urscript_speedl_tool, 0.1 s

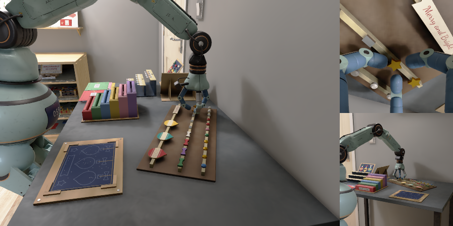R 101 315 748, -1 100 0, -12 0 99, 28, tips 0 -22 133, 19 11 133, -19 11 133. Base. Camera 336, 1 40 92, 100 -2 0

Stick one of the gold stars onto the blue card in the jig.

speedl(in_tool([-0.002, -0.002, 0.022, 0.00, 0.00, 0.00]), a=5)
rq_move(205)
set_thumb([0.000, 0.000, 0.000])
set_index([0.000, 0.000, 0.000])
set_middle([0.000, 0.000, 0.000])
set_base([0.000, 0.000, 0.00])
